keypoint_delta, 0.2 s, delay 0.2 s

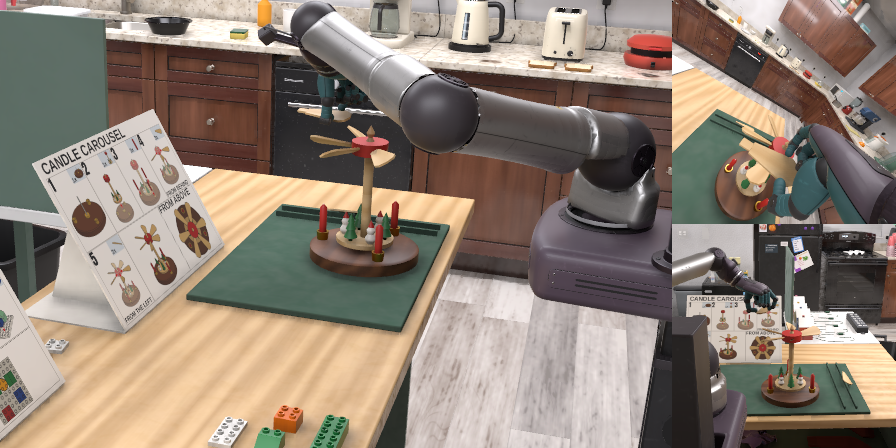R 19 385 1655, 4 98 21, 42 -20 89, 21, tips 17 22 107, 17 70 108, 7 45 63, -10 43 56, -22 42 51. Base. Camera 689, 1 33 94, 100 -4 0

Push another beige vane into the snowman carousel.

R606492494515494539501494511t500511496i502488495m500500500r500500500l501499501
